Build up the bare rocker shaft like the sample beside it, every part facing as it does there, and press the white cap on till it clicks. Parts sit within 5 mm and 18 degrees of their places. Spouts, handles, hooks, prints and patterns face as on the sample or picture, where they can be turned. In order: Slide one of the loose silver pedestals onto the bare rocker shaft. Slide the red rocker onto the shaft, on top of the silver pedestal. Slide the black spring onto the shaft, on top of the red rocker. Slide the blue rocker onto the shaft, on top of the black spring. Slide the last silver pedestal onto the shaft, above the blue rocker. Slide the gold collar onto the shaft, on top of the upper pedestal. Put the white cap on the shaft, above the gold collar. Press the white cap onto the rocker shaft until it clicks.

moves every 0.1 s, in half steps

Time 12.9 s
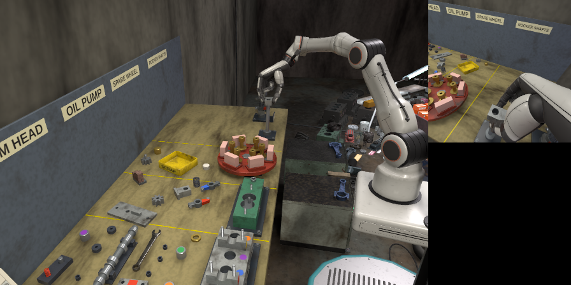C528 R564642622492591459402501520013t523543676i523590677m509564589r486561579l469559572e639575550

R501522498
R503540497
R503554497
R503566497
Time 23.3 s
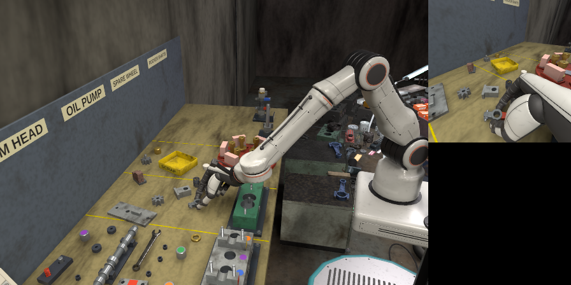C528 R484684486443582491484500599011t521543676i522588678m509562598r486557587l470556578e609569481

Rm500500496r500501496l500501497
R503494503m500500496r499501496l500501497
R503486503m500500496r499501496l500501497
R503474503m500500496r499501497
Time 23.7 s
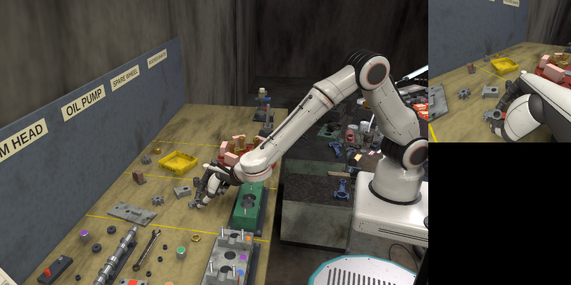C528 R484683487443582491484500599011t521543676i522588678m509562593r486558582l470558574e609569481

R505456504500502500500
R509438511m500502498r500502499l500501499
R519426527500504500500t501510498i501489497
R531426544500508500500t502513497i502487496r500502499
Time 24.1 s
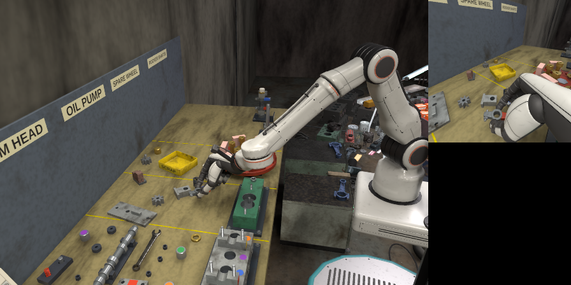C528 R486671489443582492486500599012t521543676i522588678m509564589r486560580l469559572e616564483

R540432558500510500500t502515496i503485495r499502499
R548440570500510500500t502517495i503483494
R553448577500510500500t502519494i503481494
R555456581500512500500t502520494
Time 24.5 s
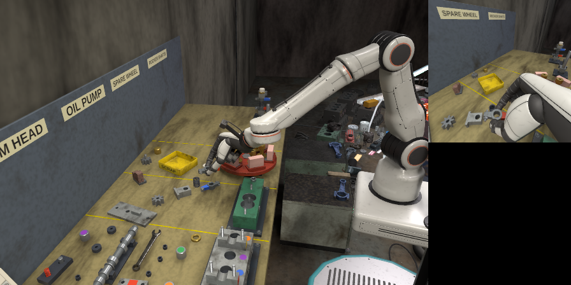C528 R494659502443582495492500600012t521543676i522588677m509564589r485561579l469559572e628558489

R555460584500512500500
R556462582500512500500i503480493
R557464585500512500500
R555468584501512498500
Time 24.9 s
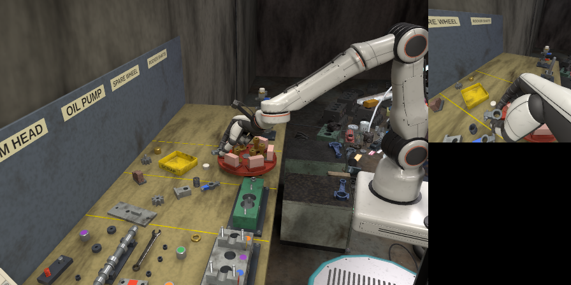C528 R508650522442581500502501600011t521544676i522588678m509564589r485561579l469559572e641554493

R555470584501512498500
R557470585501514498500
R558472586503514500500
R560474587503512500500
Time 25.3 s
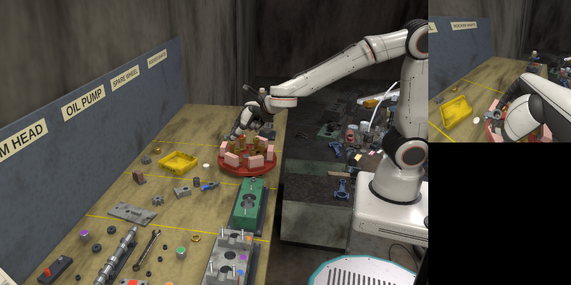C528 R520644540443582505510501599011t521544676i522588678m509564589r485561579l469559572e652552495

R558476586500512500500
R557478585500512500500
R558478586501514498500
R560480587501514498500
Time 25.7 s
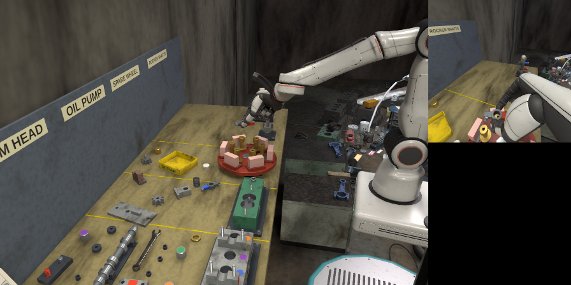C528 R530640557443582509517501599011t521544676i522588678m509564589r485561579l469559572e660552494

R558482586503512500500
R557484585503512500500
R558484589501514498500
R557486588501514498500
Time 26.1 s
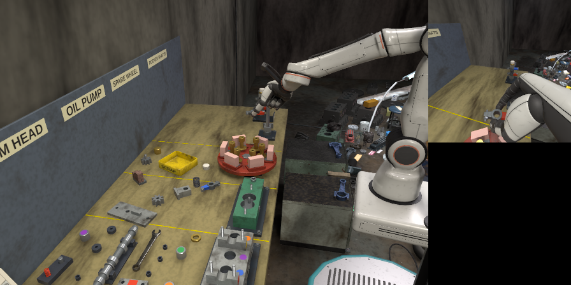C528 R545636578444582514527501596011t521544676i522588678m509564589r485561579l469559572e663552492

R558490589503512500500
R558494586503512500500
R558496586500514500500t504520494
R557498588501514498500
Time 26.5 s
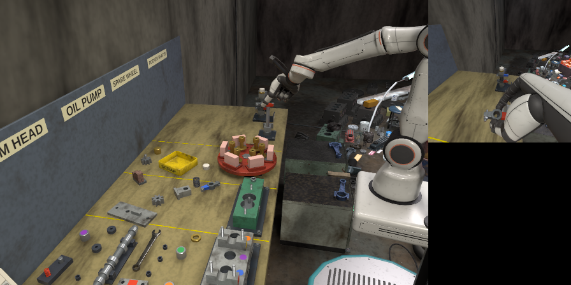C528 R557635598446582519535502594011t521544676i522588678m509564589r485561579l469559572e662552492

R555504586503512500500
R557508585503512500500
R551512575501512498500
R540512561501510498500
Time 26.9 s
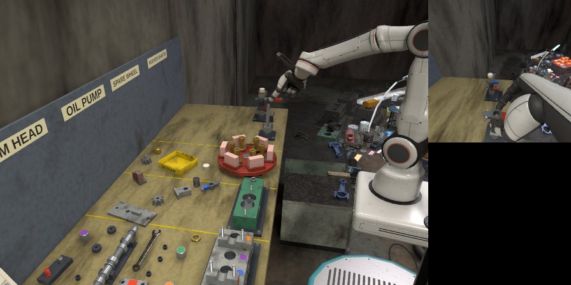C528 R569636616448582523542501591011t522544676i522588678m509564589r485561579l469559572e658552496

R529508543503508500500
R518504526503506500500
R507500511
hold
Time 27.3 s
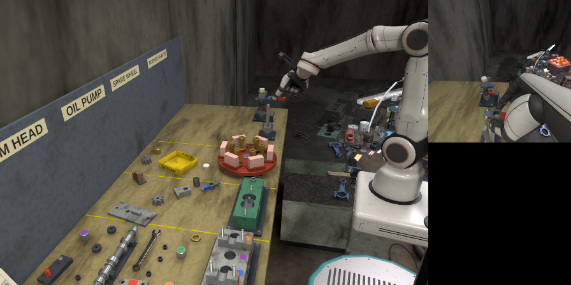C528 R574638622448582525545501589011t522544676i522588678m509564589r485561579l469559572e656552499

R500500500
hold
hold
hold
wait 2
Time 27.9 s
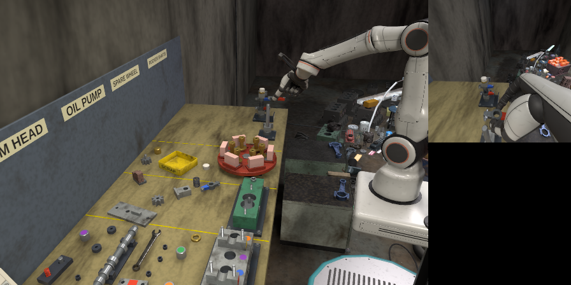C528 R574638623449582526545500589011t522544676i522588678m509564589r485561579l469559572e656552499

hold
R500498497
hold
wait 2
R494498495498500499500
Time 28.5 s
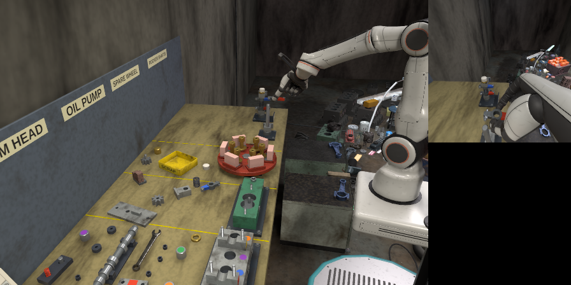C528 R573638622449582526545500589011t522544676i522588678m509564589r485561579l469559572e656552499

R482500490
R466500487498498496500
R460502485498496493500
R469506487497498495500
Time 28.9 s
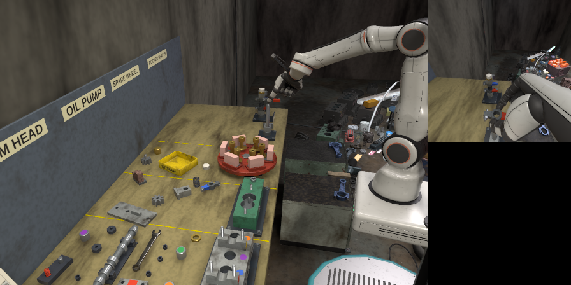C528 R566639620452584524544500590011t522544676i522588678m509564589r485561579l469559572e654552501

R482508493
R493508496t502520494
R498510499500498500500
R501512498
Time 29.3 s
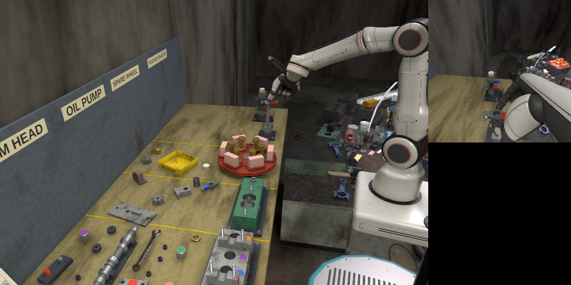C528 R565641619452585523544500590011t522544676i522588678m509564589r485561579l469559572e652553502

R503512500
R501522498
R501540498
R501554498
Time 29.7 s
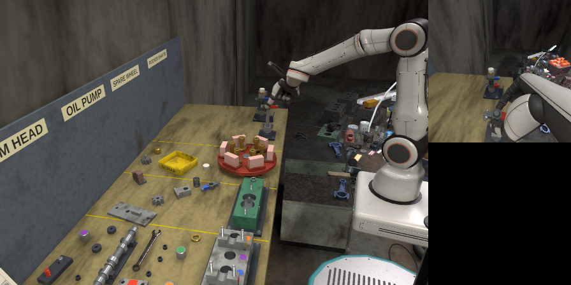C528 R565648619452585523544500590011t522544676i522588678m509564589r485561579l469559572e650553504

R501564498
R501568498
R501568498
R501558498
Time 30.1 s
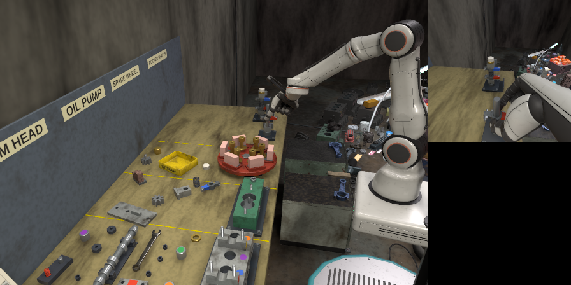C528 R565663619452585523543500590011t522544676i522588678m509564589r485561579l469559572e645554509

R501546498
R501530498
R501518498
hold
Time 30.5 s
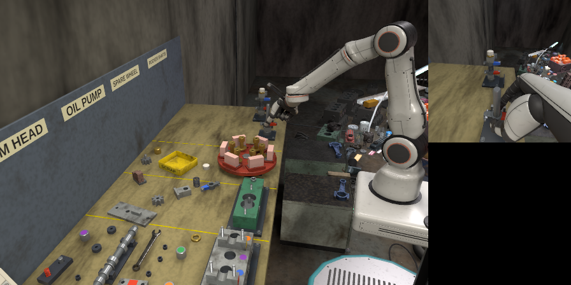C528 R565670619452585523543500590011t522544676i522588678m509564589r485561579l469559572e642555512

hold
hold
R501500498t501510497i501490497
R501502498t499500500i500499500
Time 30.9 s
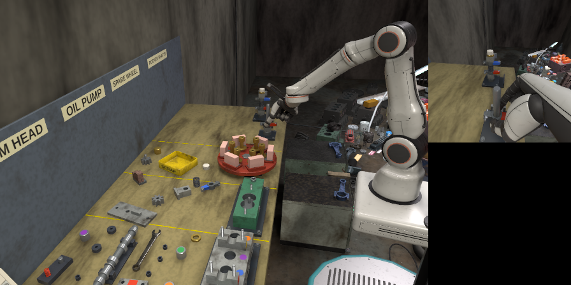C528 R565670619452585523544500590012t522543676i522588678m509564589r485561579l469559572e642556513

R501502498t500499500i500501500
Rt500498500i500501500
Ri500502500
Rt500498500i500502500
R501496498
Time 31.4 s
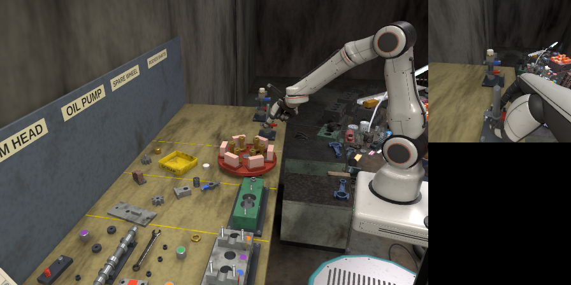C528 R565670619452585523544500590016t522540676i522592678m509564589r485561579l469559572e642556513

R501484498t500495500i500505500m500500503r500499502l500499502
R503470497i499505500m500498509r500497509l501497507
R506452490t500496500i499505500m500499506r500498506l501498505
R512438476m500499509r501496506l502497505
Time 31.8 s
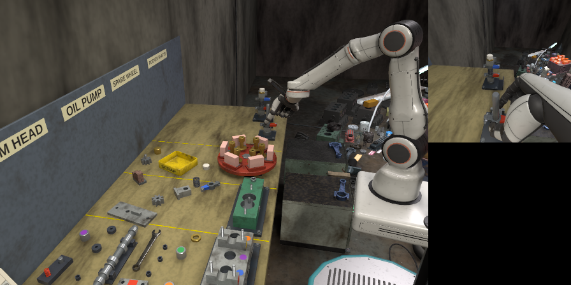C528 R565662618452585523544500590023t521536676i521598678m509563596r485558586l469557578e645554510

R521432450m500499508r501498505l501498504
R521438426500498500500r500498505l501498504
R501448409500494500500m500500503r500500503
R477460407498492499500m500501502r500500502l501500502
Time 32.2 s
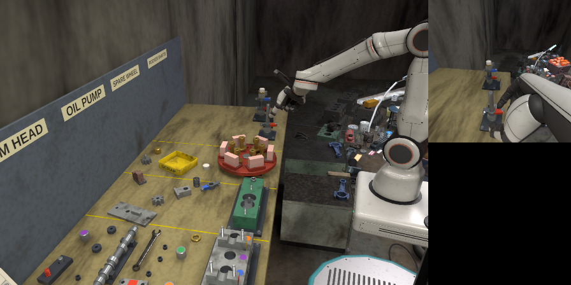C528 R567650601451584523542499591023t521535676i521598678m509561604r486556591l470554582e658552496

R456472407497490497500r500501502
R443482407497490497500l500501502
R436490412498490499500r500501502
R430492412497488500500
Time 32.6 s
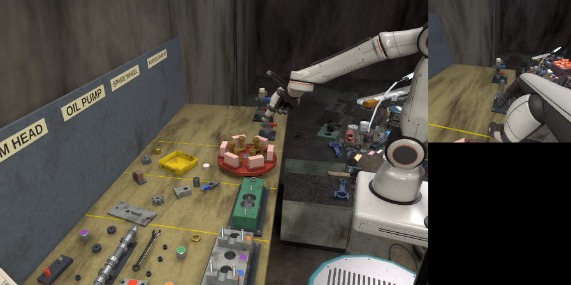C528 R555645582451585520536499593024t521535676i521598678m509562605r486557594l470555584e662552493

R428498418496488499500
R427500419497490500500
R422506418497488500500
R423508421498488499500
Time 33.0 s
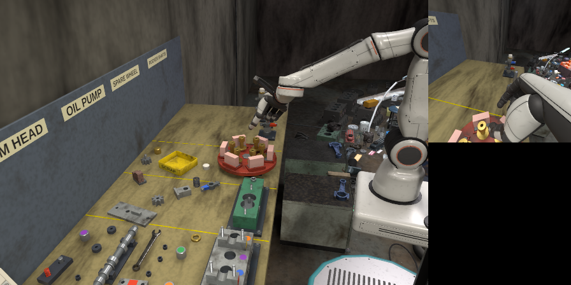C528 R538646564451586516529499596024t521535676i521598678m509562605r486557594l470555584e657552495

R421510423498488499500
R421512423497490500500
R422516425497490500500
R422520425499488502500
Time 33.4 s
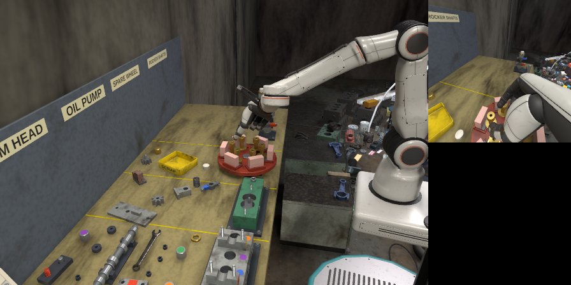C528 R521649547451586512523499597024t521535676i521598678m509562605r486557594l470555584e645553496

R423524427499488502500
R423526427499490502500
R425530428499490502500
R425536428499492502500
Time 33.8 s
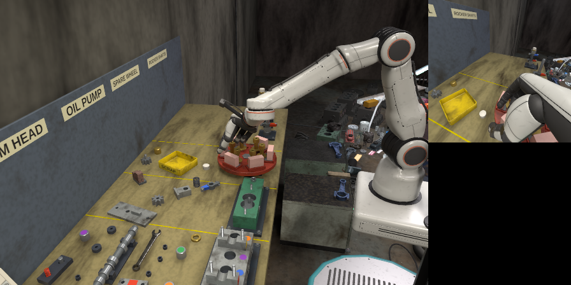C528 R504655531450586509517499599024t521535676i521598678m509562605r486557594l470555584e631557494

R428542431
R432546432499496502500
R443544441
R454542453
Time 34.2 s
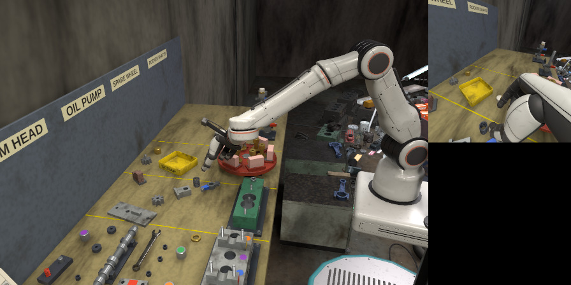C528 R490665517450586508515499599024t521535676i521598678m509562605r486557594l470555584e615564489

R469532466
R483518480
R494504492
hold
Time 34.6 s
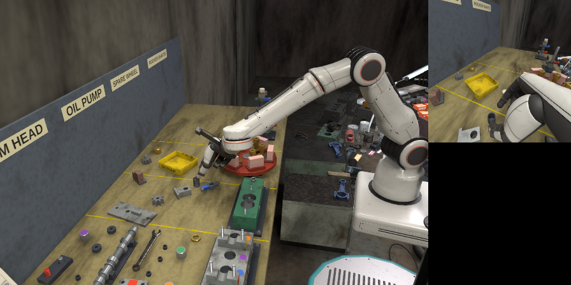C528 R486669513450586508515499599024t521535676i521598678m509562605r486557594l470555584e609568487

R503498503
hold
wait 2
R503496503
R505496504
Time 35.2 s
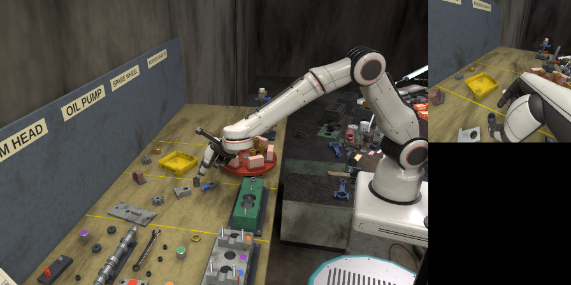C528 R486669514450586508514500599024t521535676i521598678m509562605r486557594l470555584e609568487

hold
hold
hold
R497502503t500499500
R494510508t501504500i501494499m500500499r500500499l500500499
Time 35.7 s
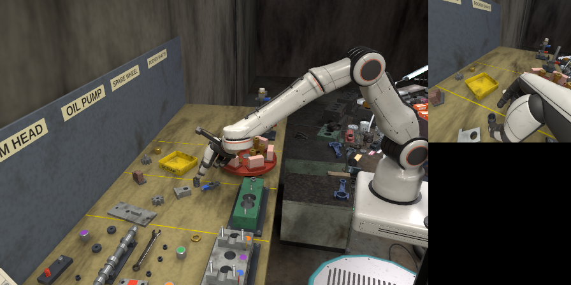C528 R485670514450586508514500599024t521535676i521598678m509562605r486557594l470555584e609568487

R487524512t500501500i500498500m499500501l501500500
R484534513t500502500i500497500m499500500
R487540510500500500500t501510498i501490498m500500497r500500497l500501498
R492536506t500499500i500499500m500500501r499500500l500500501
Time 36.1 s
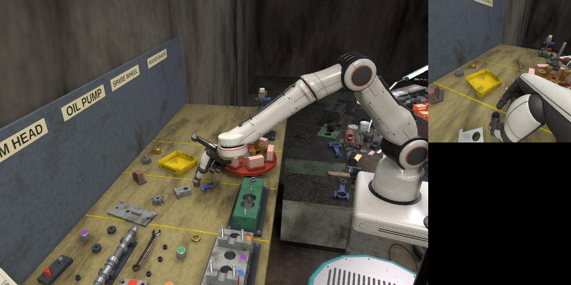C528 R482678516450586508514500599013t522542675i523590677m509562603r486557592l470556583e604572488

R498528506500500500500t500507499i500493499m500500499r500500499l500500499
R502518504t500512497i501488497m500500496r500501496l501501496
R503508503t501515497i502485496m500500495r500500496l501501496
R503502500t500494502i499507502m500500503r500500503l500500502
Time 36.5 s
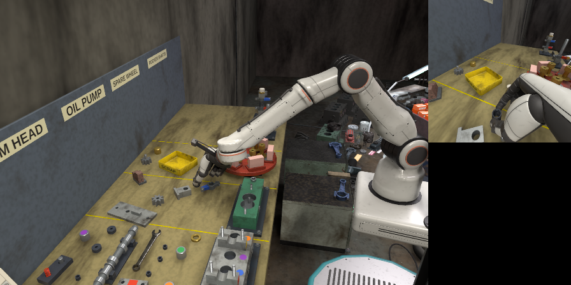C528 R482681517450586508514500599008t522545675i523587677m509562600r486557589l470557580e601574488

Rt499492502i498509502m500499505r500500503l500498504
Rt499491502i498510502m500500503r500500503l500500503
Rt499496501i499503500m500501502r500500501l500500501
Rt500500499
Rt500509500i500493500
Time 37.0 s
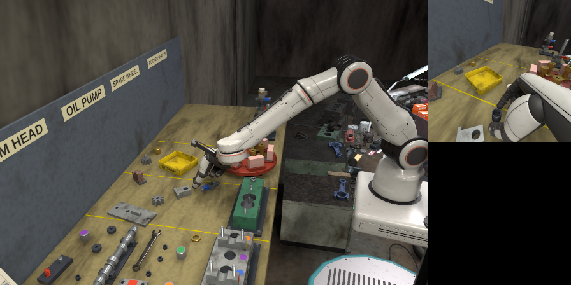C528 R482681517450586508514500599021t521537677i521596678m509562605r486557593l470556584e601574488

Rt500507500i500492500
Rt500505500
Rt500505500i501493500
Rt501504499i501494499m500500499
